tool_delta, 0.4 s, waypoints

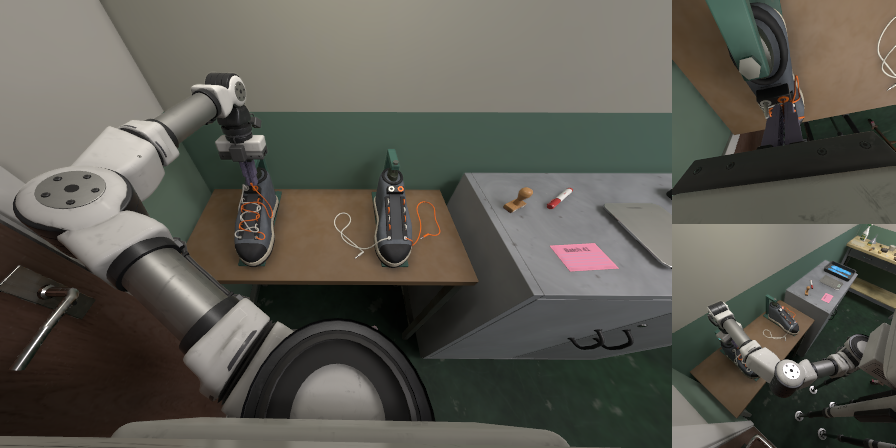R -240 415 501, 1 99 -17, 100 -1 0, 4. Base. Camera 602, 0 77 63, 100 0 0

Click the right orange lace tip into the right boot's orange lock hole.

R504499507500500500511 B500500500
